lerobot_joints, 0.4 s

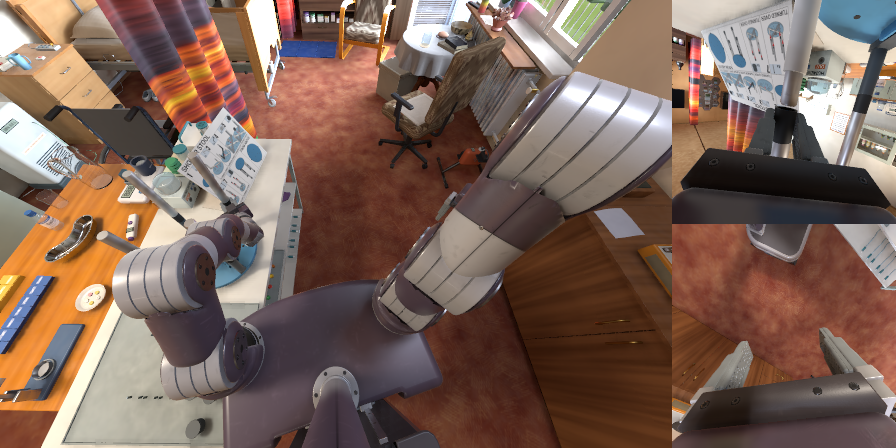R joints 58 -1 13 126 -1 43 0, 204 -419 393, -1 0 -100, 85 53 -1, 94. L joints -5 37 85 34 -144 56 166, 606 248 204, 88 41 -25, -42 91 0, 28. Torso joints 862. Base. Camera 6 -19 921, 48 -14 -87, -27 -96 0
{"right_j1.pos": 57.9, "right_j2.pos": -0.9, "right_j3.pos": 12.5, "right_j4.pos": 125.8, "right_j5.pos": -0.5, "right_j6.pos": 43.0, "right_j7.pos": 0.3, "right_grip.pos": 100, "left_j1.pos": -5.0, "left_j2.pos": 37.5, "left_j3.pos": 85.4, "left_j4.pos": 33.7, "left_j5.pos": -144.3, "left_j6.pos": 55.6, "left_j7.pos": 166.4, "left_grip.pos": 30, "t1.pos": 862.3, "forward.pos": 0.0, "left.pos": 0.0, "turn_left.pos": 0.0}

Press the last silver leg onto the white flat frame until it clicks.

{"right_j1.pos": 58.0, "right_j2.pos": -0.6, "right_j3.pos": 11.9, "right_j4.pos": 126.2, "right_j5.pos": -0.5, "right_j6.pos": 42.9, "right_j7.pos": 0.3, "right_grip.pos": 100, "left_j1.pos": -4.9, "left_j2.pos": 41.3, "left_j3.pos": 86.3, "left_j4.pos": 28.9, "left_j5.pos": -144.5, "left_j6.pos": 55.5, "left_j7.pos": 166.5, "left_grip.pos": 0, "t1.pos": 862.4, "forward.pos": 0.0, "left.pos": 0.0, "turn_left.pos": 0.0}
